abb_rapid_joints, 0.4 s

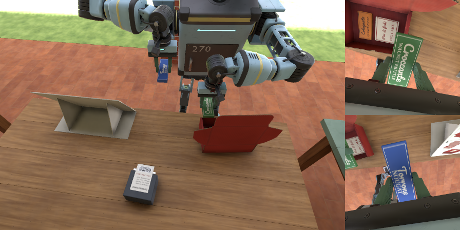R joints 149 57 -108 132 117 -89 71, 321 -233 359, 4 0 -100, 1 -100 0, 41. L joints 105 9 -86 97 90 -93 88, 407 -32 231, 0 -1 -100, 0 -100 1, 49. Torso joints 481. Base. Camera 964 -173 867, -61 -2 -79, -3 100 0
T_ROB_R: MoveAbsJ [149.0,57.0,-107.6,132.2,117.3,-88.9,71.0], vmax, fine, tool0;
T_ROB_R: g_MoveTo 41.4;
T_ROB_L: MoveAbsJ [105.4,8.9,-86.4,97.0,89.9,-93.2,87.9], vmax, fine, tool0;
T_ROB_L: g_MoveTo 49.2;
Set_torso [481.0];
Set_base [0.0,0.0,0.0];

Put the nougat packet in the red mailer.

T_ROB_R: MoveAbsJ [148.9,57.3,-107.6,132.2,117.2,-89.0,70.8], vmax, fine, tool0;
T_ROB_R: g_MoveTo 31.5;
T_ROB_L: MoveAbsJ [105.4,8.6,-86.4,96.6,89.9,-93.2,87.9], vmax, fine, tool0;
T_ROB_L: g_MoveTo 39.2;
Set_base [-24.1,47.5,1.4];
